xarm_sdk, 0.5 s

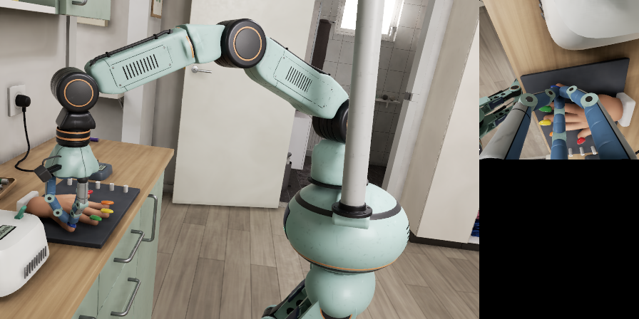R 436 490 50, 0 0 -100, 92 -39 0, 0, tips 0 -7 148, 8 4 148, -6 4 148. Camera -67 1116 431, 26 -92 -28, -94 -30 14
arm.set_servo_cartesian([435.5, 489.6, 50.4, 179.7, -0.1, 66.9])
arm.set_gripper_position(0)
arm.move_thumb(0.0, -7.2, 148.0)
arm.move_index(7.7, 4.1, 148.1)
arm.move_middle(-6.2, 4.3, 148.4)

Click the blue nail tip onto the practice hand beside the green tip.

arm.set_servo_cartesian([435.0, 490.0, 35.4, 180.0, -0.2, 66.8])
arm.set_gripper_position(89)
arm.move_thumb(0.0, 13.6, 135.2)
arm.move_index(-15.4, -8.9, 129.9)
arm.move_middle(17.7, -10.7, 129.3)
